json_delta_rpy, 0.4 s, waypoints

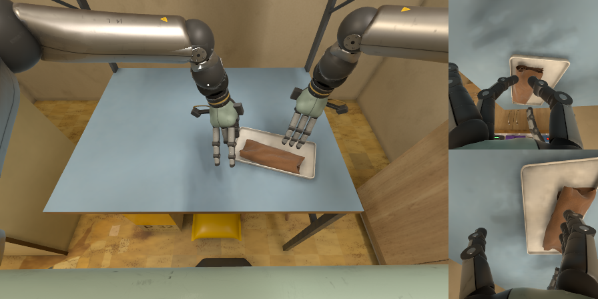R 568 -237 84, 9 11 -99, -95 30 -5, 126, tips 0 -75 145, 23 74 147, 0 73 147, -23 74 146. L 515 -38 82, -9 -30 -95, 96 -28 0, 15, tips 0 17 145, 23 -102 130, 0 -16 147, -23 -103 129. Base. Camera 128 -2 577, 57 0 -82, -1 -100 0

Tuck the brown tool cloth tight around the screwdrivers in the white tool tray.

{"right": {"position": {"x": 56.7, "y": 50.7, "z": -16.8}, "rotation": {"roll": -7.1, "pitch": 1.7, "yaw": -0.5}, "thumb": {"thumb_x": 0.0, "thumb_y": 0.3, "thumb_z": 0.5}, "index": {"index_x": 0.0, "index_y": -0.3, "index_z": 0.1}, "middle": {"middle_x": 0.0, "middle_y": -0.3, "middle_z": 0.0}, "ring": {"ring_x": 0.0, "ring_y": -0.4, "ring_z": 0.1}}, "left": {"position": {"x": 0.1, "y": 0.7, "z": 0.1}, "thumb": {"thumb_x": 0.0, "thumb_y": 0.4, "thumb_z": 0.1}, "index": {"index_x": 0.0, "index_y": -0.3, "index_z": -0.3}, "middle": {"middle_x": 0.0, "middle_y": -0.3, "middle_z": 0.6}, "ring": {"ring_x": 0.0, "ring_y": 0.1, "ring_z": 0.1}}}
